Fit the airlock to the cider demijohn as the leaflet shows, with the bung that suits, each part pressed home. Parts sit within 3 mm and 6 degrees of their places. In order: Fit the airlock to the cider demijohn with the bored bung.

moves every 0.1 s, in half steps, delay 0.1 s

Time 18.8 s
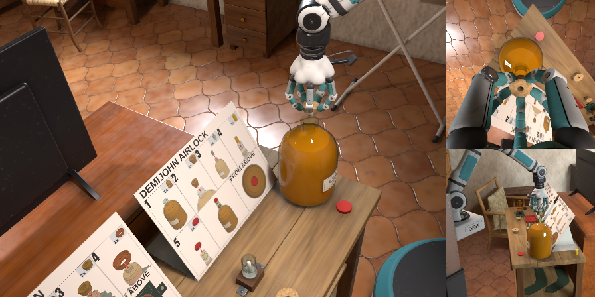C543 R540678478500600500426500432037t500473646i525492645m515521645r485521645l476492645e622560456

R502520500
R502516500500500502500
R502510500
hold
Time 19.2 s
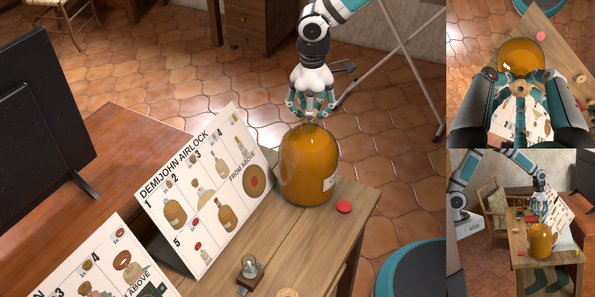C543 R540683478500600500426500432037t500473646i525492645m515521645r485521645l476492645e620561457

hold
Rt500510495i484504492m490488493r511488492l514505493
R504506500t500515492i478507487m486482488r516483487l521508488
R504510500t500516492i477507487r516482487l522508487
R504512500m485481487
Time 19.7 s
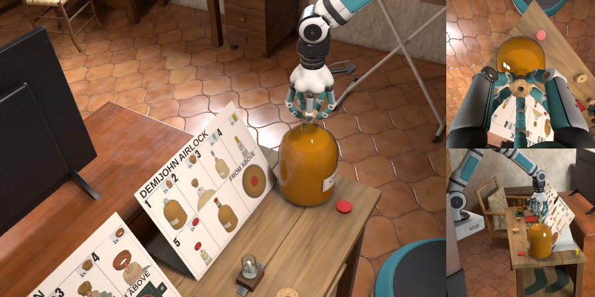C543 R540684478499600500426499432036t500474645i525492645m515521645r485521645l476492645e620561457

R504516500r516481487
R504514500i477506487
R504514500
R504518500
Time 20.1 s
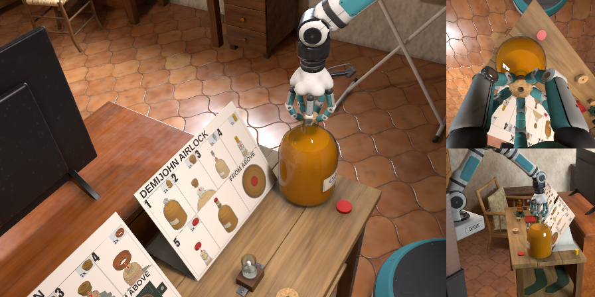C543 R540686478499600500426499432036t500474645i525493645m515521645r485521645l476493644e619562457

R504520500
R504524500
R504528500i477507487m486481487r514481487l522507488
R504526502
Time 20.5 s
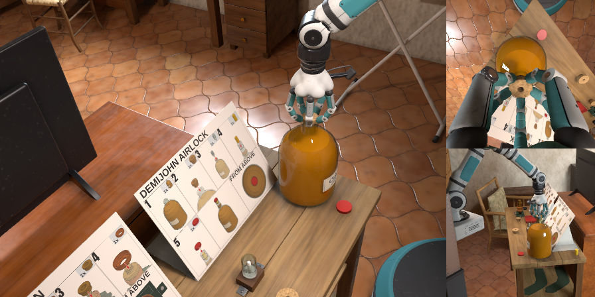C543 R540687478499600500426499432035t500474645i524493644m515521645r485520645l476493644e618562457

R504532502
R498500502500500500500
R502500502
hold
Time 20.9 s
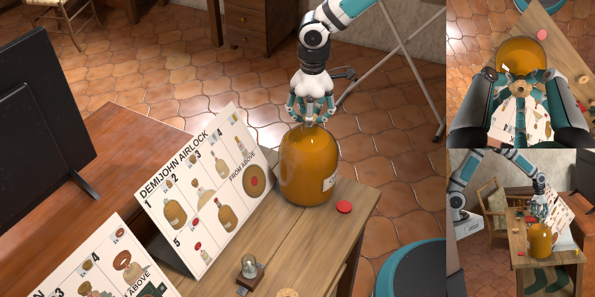C543 R540687478499600500426499432035t500474645i525492644m515520645r485520645l476492645e618563457

R502502500500500500500
hold
hold
R504496500500500500500
R506492500
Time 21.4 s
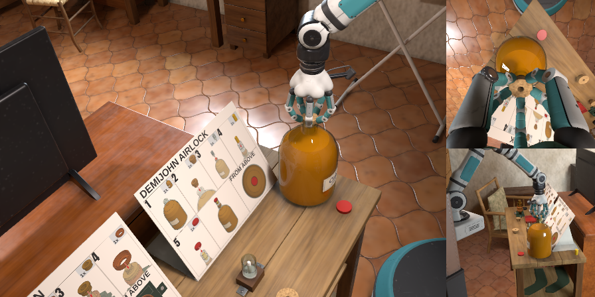C543 R540687478499600500426499432035t500474645i525492645m515520645r485520645l477492645e618562457

R504492502
R504492502500500500500
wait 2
R504494500t500508497i488504495m493490495r507490495l512504495
R504496500t500499500i499500500m500499500r500499500l501500500
R504494500i501500500m500501500r500501500l499500500
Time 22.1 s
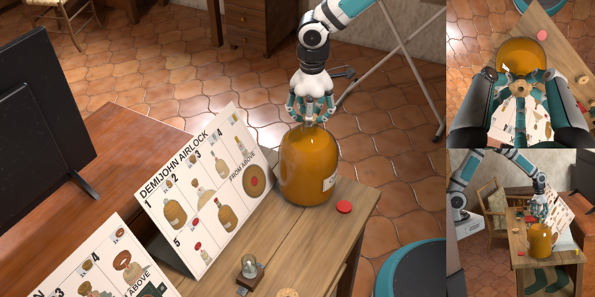C543 R540687478499600500427500432037t500473645i525493645m515521645r485521645l476492645e619562457

R504494500
R504492502t500500499i501500499m500500499r500500499l500500499
R502488502t500499500m501500499
R502476500t500495500i504498500m503503499r498503499l496498499
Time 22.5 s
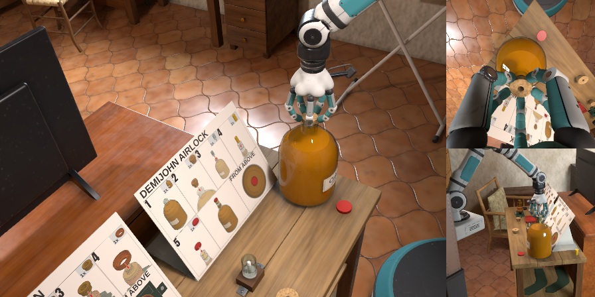C543 R540686478500600500427500432041t500472645i526492645m516523645r483523646l474492645e619562457

R500464496500498502500t500490501i509496501m507508500r494508500l490496500
R495454478502494508500t500487501i513495501m508511501r492511501l487495501
R489450456504490514500t500487501i514495501m508511502r492512501l486495502
R483460444505488522500t500488501i512496501m507510501r493510501l488496501
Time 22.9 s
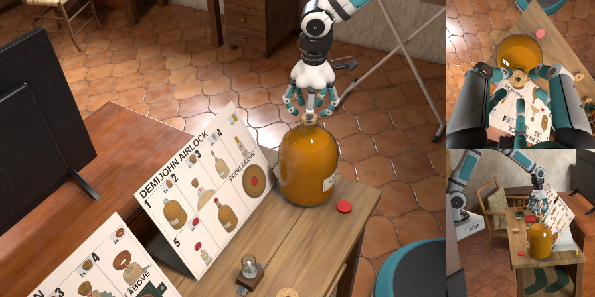C543 R539678475496600501429498430062t500461646i536488646m523531645r477531646l464488645e623559455

R481478442505488530500i508497501
R481490446505488534500l495499500
R481494450505488534500
R481498454503488534500
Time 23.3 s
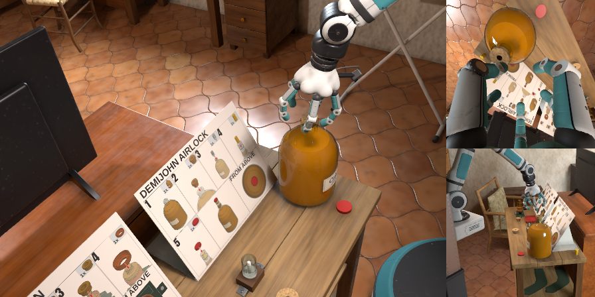C543 R534674463474596504437486424081t500451647i546485647m529539646r472539647l454485646e631554449

R481502456503488536500
R481508456503490536500
R479510451501490536500
R473516445501488534500
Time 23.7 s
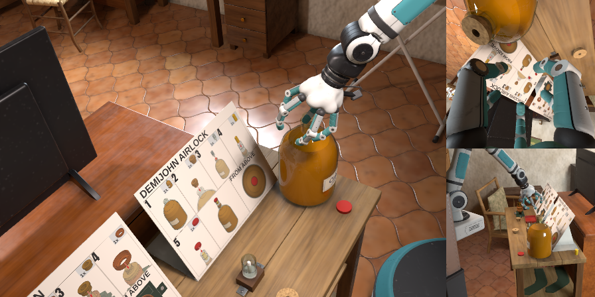C543 R528675453449586504449474418081t500451647i546485647m529539646r472539647l454485646e636553446

R467522437499486532500
R460532427499484522500
R454540421500484512500
R448548421500486504500
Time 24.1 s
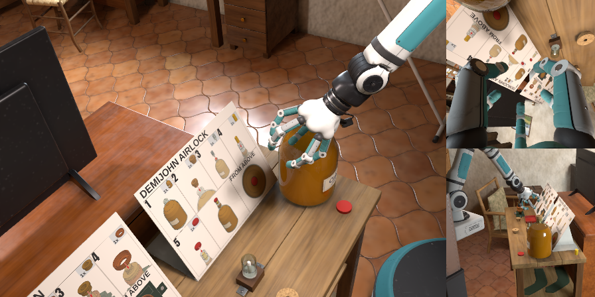C543 R519680438434575498464465413082t500451647i546485647m529539646r472539647l454485646e629555443

R450552423500486500500
R452554429500488490500
R455552437503490478500
R461544447503492470500
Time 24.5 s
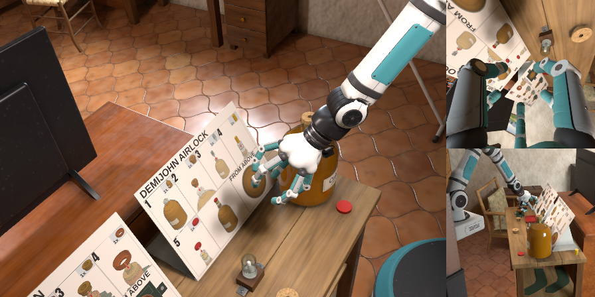C543 R508692422438578492471467410082t500451647i546485647m529539646r472539647l454485646e615564437

R467538457505494466500
R471536463507494464500
R473536469507494464500
R475536471507496464500
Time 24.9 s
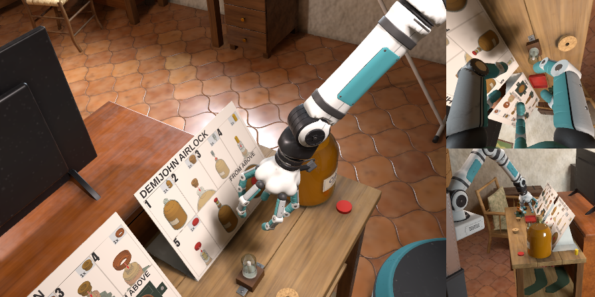C543 R501701413460591493468479408082t500451647i546485647m529539646r472539647l454485646e603575432

R477536471507496466500
R475540473507496466500
R475546475505496466500
R477552477505496472500
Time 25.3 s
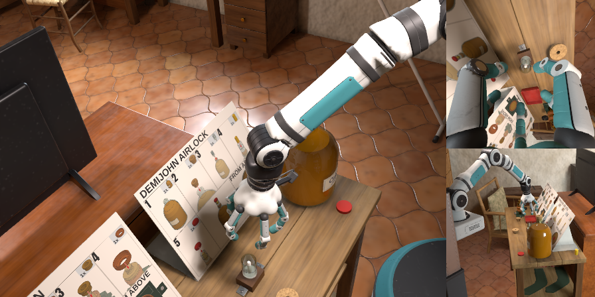C543 R496710407486599497467493406082t500451647i546485647m529539646r472539647l454485646e591591428

R480552480504498480500
R490542486502498488500
R496530496500498494500
R500514502
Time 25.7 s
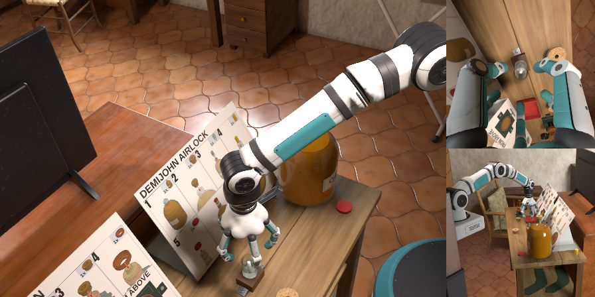C543 R493721403500600500468500405082t500451647i546485647m529539646r472539647l454485646e583612424

hold
hold
hold
R500498502
R500506502t500504500i497501500m498498500r502497500l503501500
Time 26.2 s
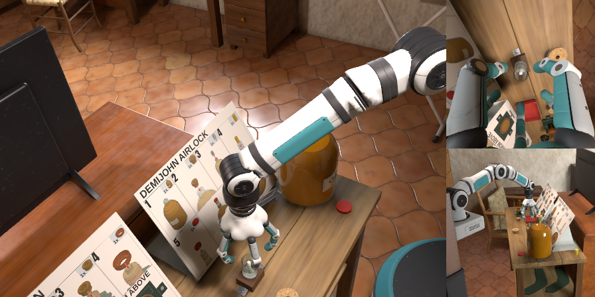C543 R493722403500600500469500405082t500451647i546485647m529539646r472539647l454485646e582615424

R502520502t500507500i493502500m496495500r504494500l506502500
R504534502500502500500t500510500i490503500m494492500r506492500l509503500
R504546502t500511500i489504500m493491500r507491500l511503500
R502548502t500511500i489504500m493491500r507491500l511503500
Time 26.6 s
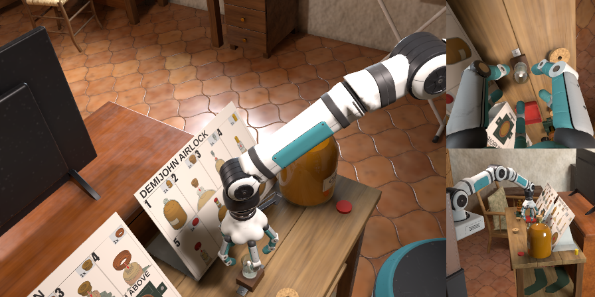C543 R493727403500600500468500405070t500458647i541487647m526535646r475534647l459487646e582618424

R502544502500500502500t500511500i489504500m493491500r507490500l511503500
R502532502t500511500i489504500m493491500r507490500l511504500
R502520502t500506500i495502500m494491500r503495500l510503500
R502510502t500506500i494502500m497496500r503496500l505502500
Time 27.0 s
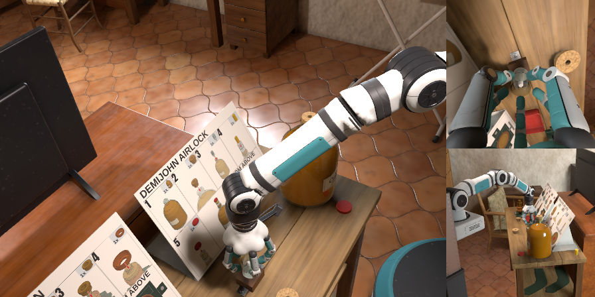C543 R493736403500600500468500405042t500472647i528491647m517525647r483523647l471491647e581625424

Rt500502499i498500499m500499499r501499499l501500499
R502500502t500510495i487504493m493491494r508489493l511503494
Rt500517491i477507487m487481488r514480487l521507488
Rt500518490i475508485m485479486r516479485l523507486
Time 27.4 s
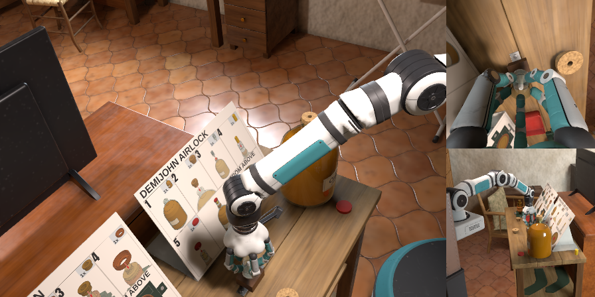C543 R493738403500600500468500405034t500475647i524492646m515521646r485520646l476492646e580626424

Rt500520489i473509483m485478484r517477483l525508485
hold
Rt500520489i473509483m485477484
hold
R502496504
hold
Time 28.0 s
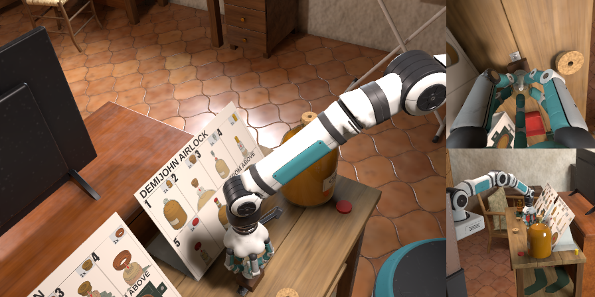C543 R493738403500600500468500405032t500477646i523492646m514520645r486519646l478493645e580626424

hold
hold
R502480502
R504460502
R506440504500500504500
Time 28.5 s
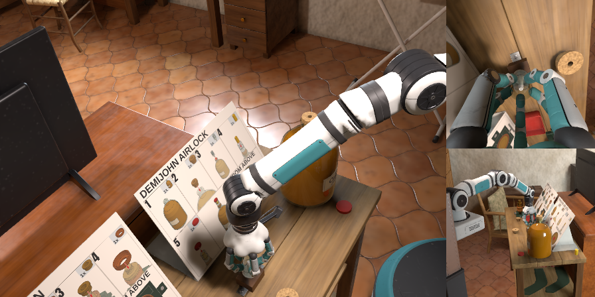C543 R493737403500600500468500405032t500477646i523492646m514520645r486519646l478493645e580625424

R510432504498500510500
R516438506496500518500
R522450509493500526500
R526458509491500532500
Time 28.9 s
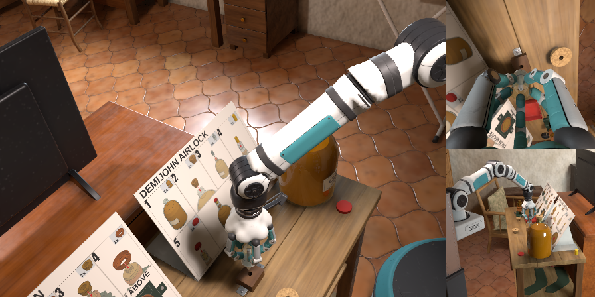C543 R494724403492600498468496405032t500477646i523492646m514520645r486519646l478493645e584608425

R526462509491500536500
R526466509491500536500
R526466509491500536500
R528466509491500536500
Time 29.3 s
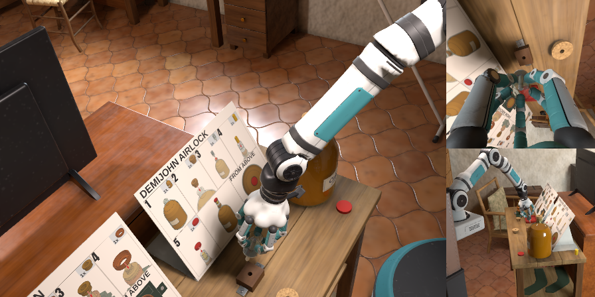C543 R499716404467594492471482406032t500477646i523492646m514520645r486519646l478493645e593588427

R530464507491500536500i473510483m486477485
R534454507491500536500
R540442509491500536500
R550426509493498526500
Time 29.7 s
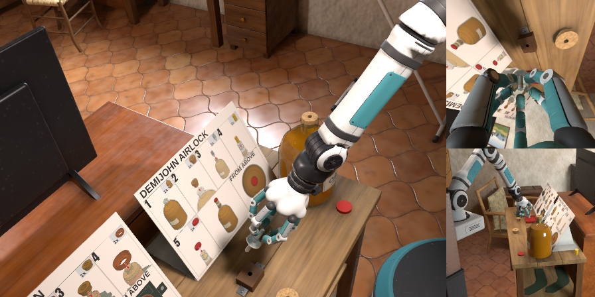C543 R504707405443581487478469408032t500477646i523492646m514520645r486519646l478493645e602577429

R558414509
R560406507500498498500
R558404505502498490500
R556402505504498484500
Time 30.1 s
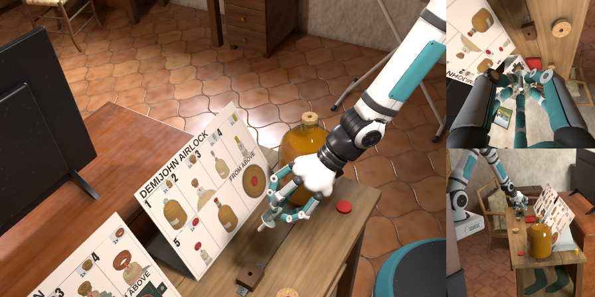C543 R516690407435574484482464408032t500477646i523492646m514520645r486519646l478493645e617563432

R556404503504498482500
R552414501504498484500i473511483l523508486
R546428501502498490500
R534446501502498494500
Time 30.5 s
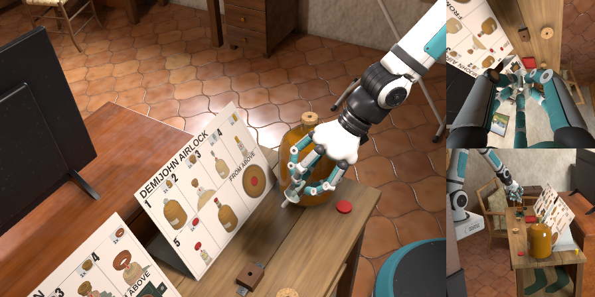C543 R528670407443581485480469407032t500477646i523493646m514520645r486519646l478493645e637552436

R524462501
R514480502500498498500
hold
hold
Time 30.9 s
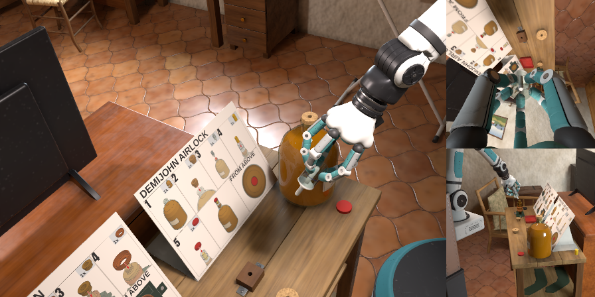C543 R533662407445582485480470407032t500477646i523493646m514520645r486519646l478493645e646550438

hold
hold
B500498500
Rm487476485r517478484l523508487 B498491500
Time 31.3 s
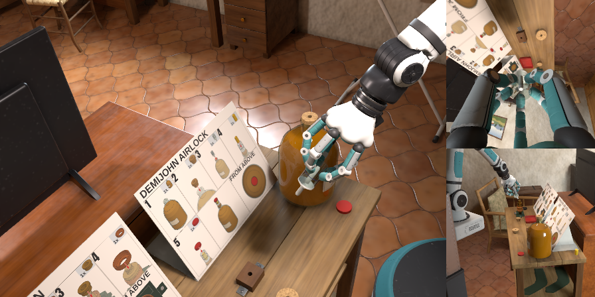C543 R533662407446583485480470407032t500477646i523493646m514520645r486519646l478493645e646550438

B496480500
B494468500
R502496510498500502500 B492457500
B490449500
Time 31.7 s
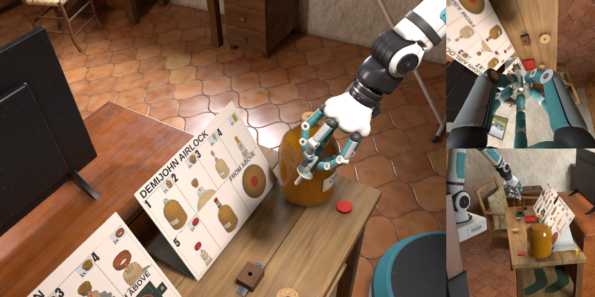C543 R533662417445583485480470407032t500477646i523493646m514520645r486519646l478493645e647549447

Ri474510483l522507487 B489444500
R502498500 B489441500
B489440501
B489442501
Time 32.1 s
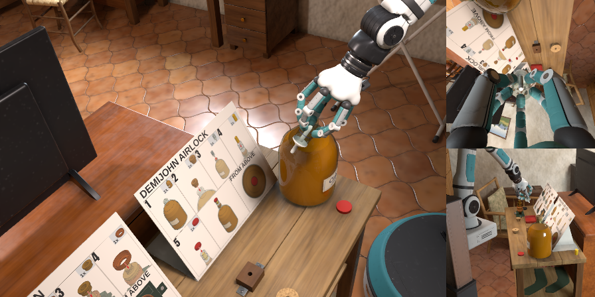C543 R534662443445582485480470407032t500477646i523493646m514520645r486519646l478493645e648549471

B490447500
B492454500
B493463500
B495474500
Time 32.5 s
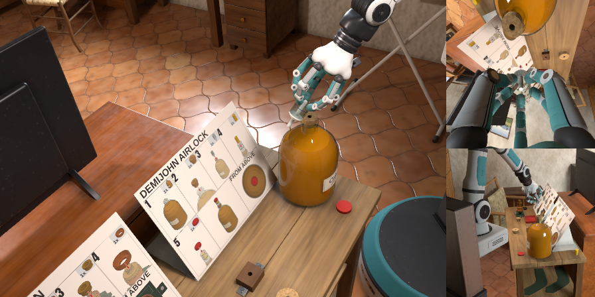C543 R535662465445582484481469407032t500477646i523493646m514520645r486519646l478493645e648549494

B497486500
hold
R502500494502500500500
R502498498
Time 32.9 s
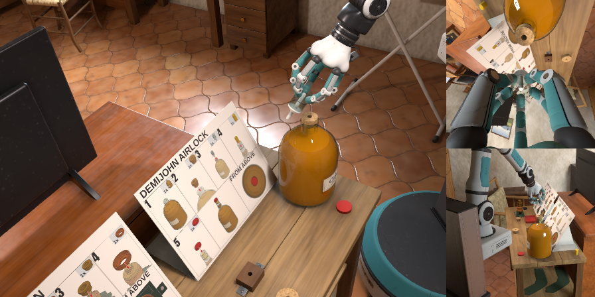C543 R535662470445582485481470407032t500477646i523493646m514520645r486519646l478493645e648549502

hold
Ri474511484m486477485l522506488
hold
hold
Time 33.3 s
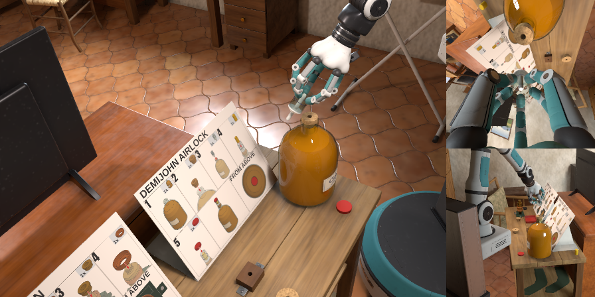C543 R535662470445582485481470406032t500477646i523493646m514520645r486519646l478493645e648549501

hold
R504496504500500496500
R504494508502502490500
R506492512504502484500t500519489i474510484r516479485
R506492514507502476500
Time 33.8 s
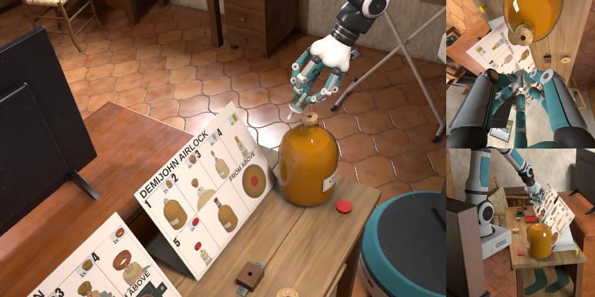C543 R535661470448584486479472406032t500477646i523493646m514520645r486519646l478493645e648550501

R508492516507502472500
R508490516507504470500
R508488516507504468500t500520489i474510483m486476484r516478484l522507487
R508488516509502468500
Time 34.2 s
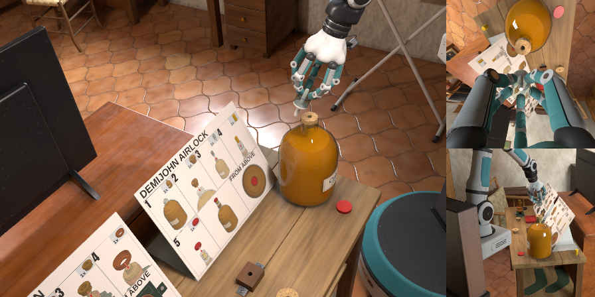C543 R537660473465593491473481406032t500477646i523493646m514520645r486519646l478493645e644550501

R508488516509502468500
R508488516507502470500
R506488514505502474500
R506490512505502480500
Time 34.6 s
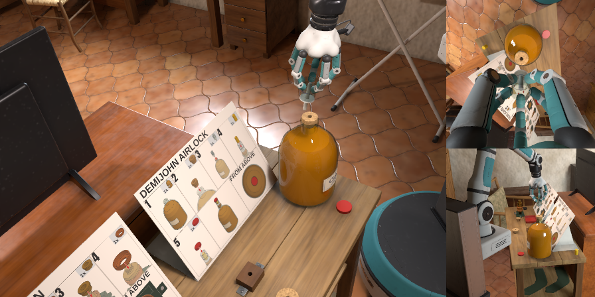C543 R539658476487599497468493405032t500477646i523493646m514520645r486519646l478493645e637553500

R504494508504502486500
R502494506502500490500
hold
hold
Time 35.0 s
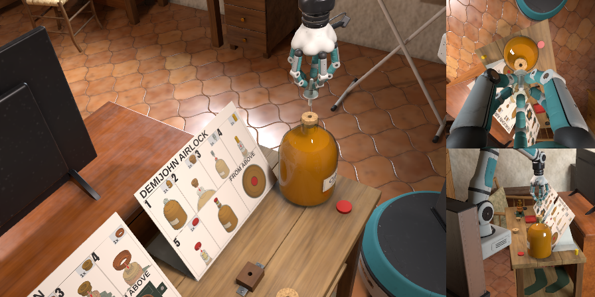C543 R540657478499600500467500406032t500477646i523493646m514520645r486519646l478493645e632555499

hold
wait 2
R502500502
hold
hold
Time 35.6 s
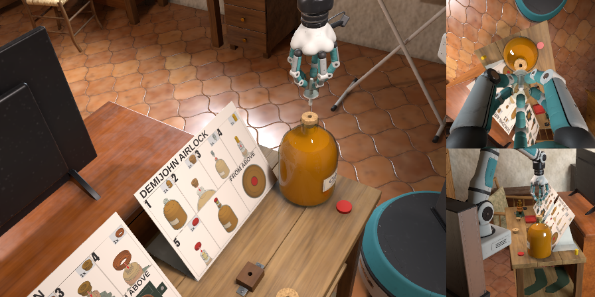C543 R540657478500600500467500406032t500477646i523493646m514520645r486519646l478493645e632555499

hold
R502508504
R502520504
R502530504
R502532504
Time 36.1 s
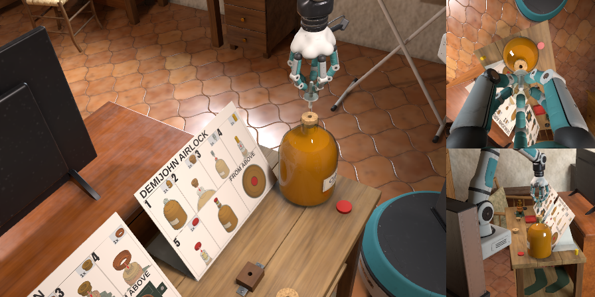C543 R540660478500600500467500406032t500477646i523493646m514520645r486519646l478493645e631555499

R502532504500502500500
R502528504
R502522504
R502516504
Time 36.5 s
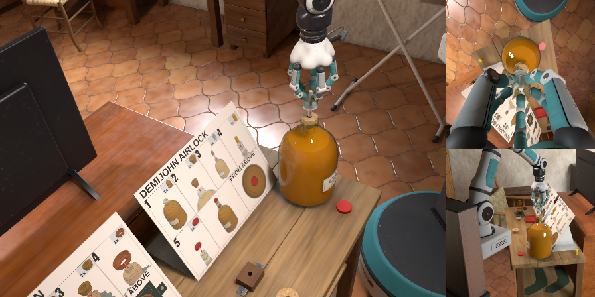C543 R540667479500600500466500406032t500477646i523493646m514520645r486519646l478493645e628557498

R502512502
R502510502
hold
hold
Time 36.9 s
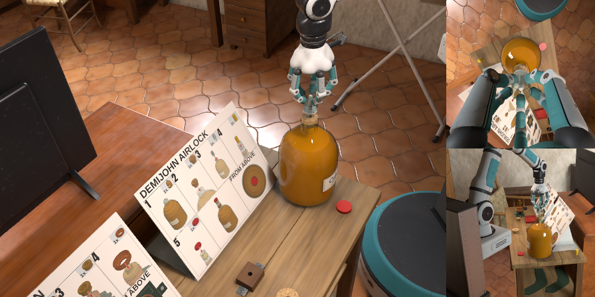C543 R540670479500600500466500406032t500477646i523493646m514520645r486519646l478493645e627558498

hold
R502502502
R502506502
R502510504
R502510504
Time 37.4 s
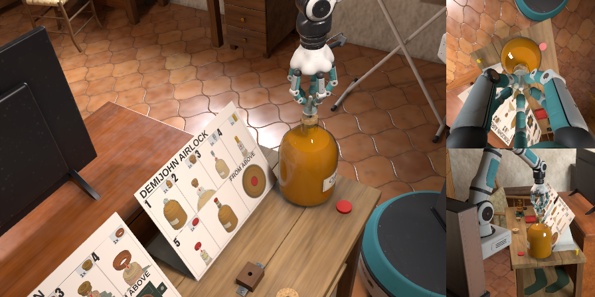C543 R540671479500600500466500406032t500477646i523493646m514520645r486519646l478493645e627558498

R502510502
R502510502
R502510502
R502512504
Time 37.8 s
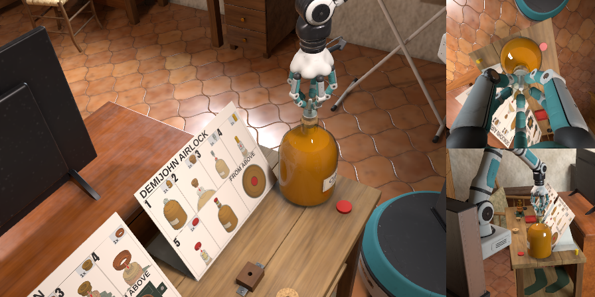C543 R540673479500600500466500406032t500477646i523493646m514520645r486519646l478493645e626558498

R502516504
R502520502
R504524502t500519489i473508483m484478484r517477483l525508484
R504528504
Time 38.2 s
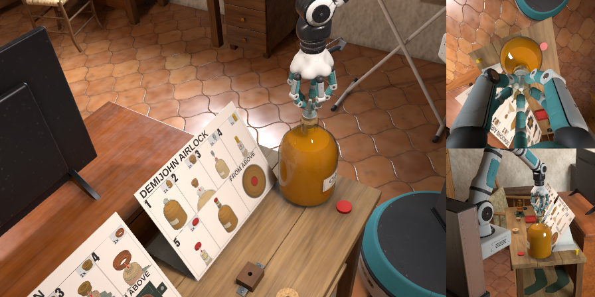C543 R539673478499600500466500406032t500477646i523493645m514520645r486519645l478493645e625559497

R502532504t500520489i472509483m484477484r517476483
R500500502t500521488i471510481m483475482r518475481l527508482
Rl527508483
hold
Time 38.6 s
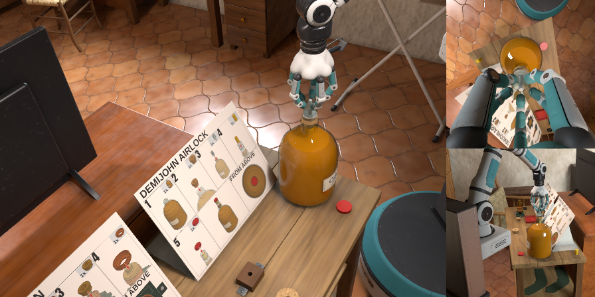C543 R540673478500600500466500406032t500477645i523493645m514520645r486519645l478493645e625559497

Ri470510481
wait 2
R502498504
R504494504
R502494504
